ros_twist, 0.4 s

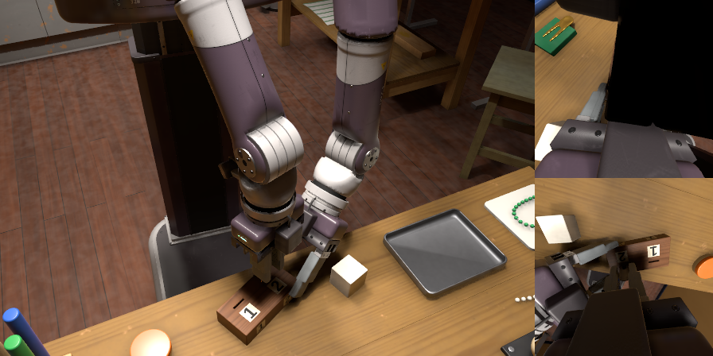R 508 12 67, 0 0 -100, 52 -86 0, 19. L 503 33 25, 36 -61 -71, -86 -51 1, 60. Camera 902 -109 637, -69 21 -69, 29 96 0

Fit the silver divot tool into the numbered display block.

right_twist: {linear: {x: -0.001, y: 0.001, z: -0.001}, angular: {x: 0.00, y: 0.01, z: 0.00}}
right_gripper: {position: 0.034}
left_twist: {linear: {x: 0.000, y: 0.000, z: 0.000}, angular: {x: 0.00, y: 0.00, z: 0.00}}
left_gripper: {position: 0.050}
